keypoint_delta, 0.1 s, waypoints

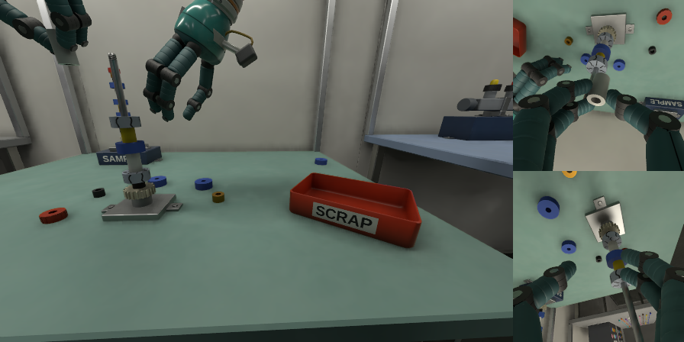R -128 -5 316, -48 88 2, -22 -10 -97, 48, tips 0 -33 146, 12 32 147, -12 32 146. L -229 -85 251, 23 87 44, -97 19 13, 11, tips 0 15 145, 12 -14 147, -12 -11 146. Base. Head -19 18. Camera 165, 0 30 95, 100 0 0

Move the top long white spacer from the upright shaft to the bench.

R495480480501501504499499496t500499500i500501500m500500501 L480560460511498499489502501t500497499i500505499m500502500 B500500500 E501500
